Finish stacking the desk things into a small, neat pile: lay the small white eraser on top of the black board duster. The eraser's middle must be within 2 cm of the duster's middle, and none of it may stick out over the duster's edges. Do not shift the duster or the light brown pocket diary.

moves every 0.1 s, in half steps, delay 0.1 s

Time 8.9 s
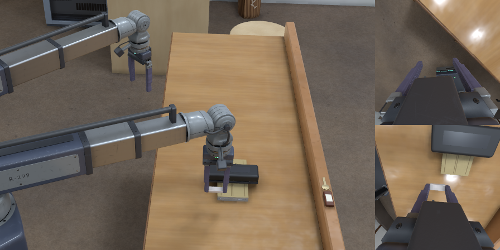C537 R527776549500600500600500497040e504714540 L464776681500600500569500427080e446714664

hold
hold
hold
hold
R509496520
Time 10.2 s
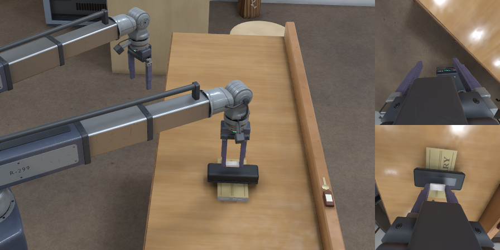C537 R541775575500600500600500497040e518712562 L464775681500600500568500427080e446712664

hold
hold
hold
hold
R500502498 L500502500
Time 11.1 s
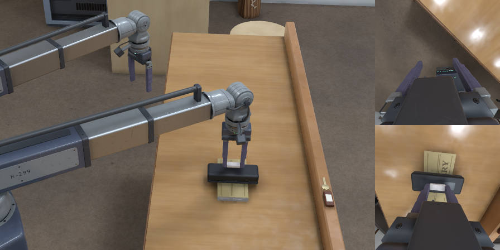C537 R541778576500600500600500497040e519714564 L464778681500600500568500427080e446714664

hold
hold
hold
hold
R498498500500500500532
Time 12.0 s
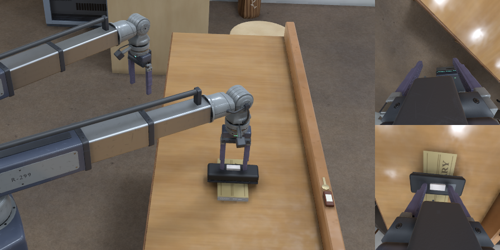C537 R541780576500600500600500497059e519717564 L464780681500600500569500427080e446717664

hold
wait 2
R498494498 L498496500
R498484498e500488500 L498486500e500488500
R498468498e500472500 L500468500e500472500
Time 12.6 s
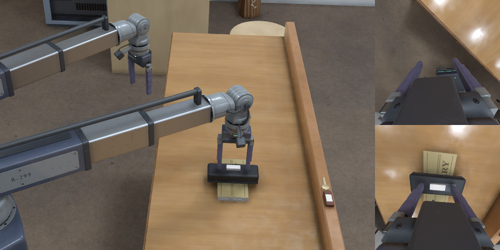C537 R541780576500600500600500498072e519717564 L464780681500600500569500427080e446717664

R500452500e500458500 L500452500e500458500
R500438500e500450500 L498438500e500450500
R498434500e500450500 L498434498e498450498
R498436500e498450500 L498436498e498450498
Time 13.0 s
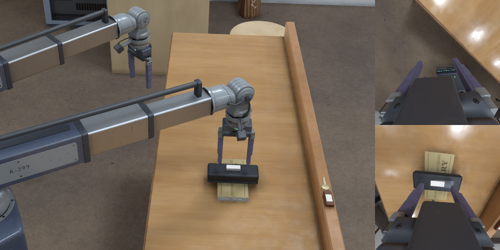C537 R541772576500600500600500498072e519710564 L464772681500600500569500427080e446710664

R498436500e498452500 L500436498e500452500
R498436500e500452500 L498436500e500452500
R498438498e500452500 L498440500e500452500
R498448498e500452500 L498448500e498452500
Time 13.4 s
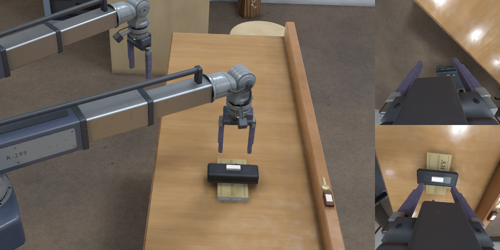C537 R541762576500600500600500497072e519700564 L464762681500600500569500427080e446700664

R500466498e500468500 L498466500e500468500
hold
hold
R498500500
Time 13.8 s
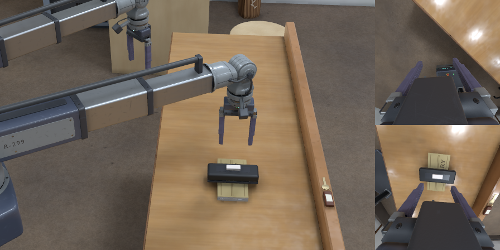C537 R541756576500600500600500498072e519693564 L464756681500600500569500427080e446693664

hold
hold
hold
hold
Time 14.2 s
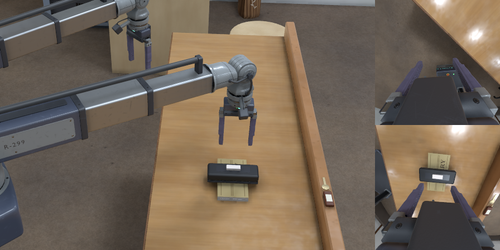C537 R541756576500600500600500497072e519693564 L464756681500600500569500427080e446693664

hold
hold
hold
hold
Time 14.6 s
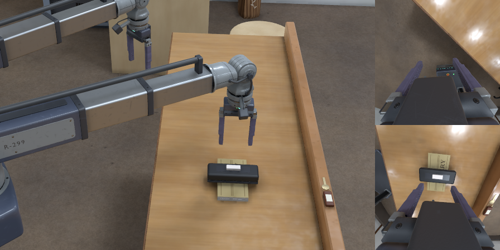C537 R541756576500600500600500498072e519693564 L464756681500600500569500427080e446693664

done
